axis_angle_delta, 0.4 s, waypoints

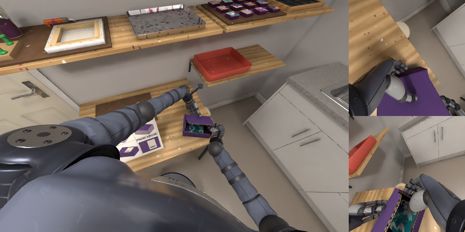R 524 -62 122, 63 59 -51, 54 -80 -27, 23, tips 15 28 124, 22 66 125, 5 66 125, -12 67 121, -27 68 109. L 594 30 97, -43 -71 -56, -65 -18 74, 79, tips 15 0 124, 21 -94 125, 4 -94 125, -13 -95 121, -28 -96 107. Base. Head 22 58. Camera 114 26 795, 49 20 -85, 37 -93 0

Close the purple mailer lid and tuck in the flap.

right position: -3.5 -1.8 2.0; rotation: 0.67 0.59 0.45 0.3; gripper: 2.3; thumb: 0.0 0.0 0.0; index: 0.1 0.1 0.0; middle: 0.0 0.1 0.0; ring: 0.0 0.0 0.0; little: 0.0 0.0 0.0
left position: 0.0 0.0 -0.1; rotation: 0.88 -0.38 0.28 0.2; gripper: 7.8; thumb: -0.1 0.0 0.0; middle: 0.0 0.0 0.0; ring: 0.1 0.1 0.1; little: 0.0 0.0 0.0
base: 0.0 0.0 0.0
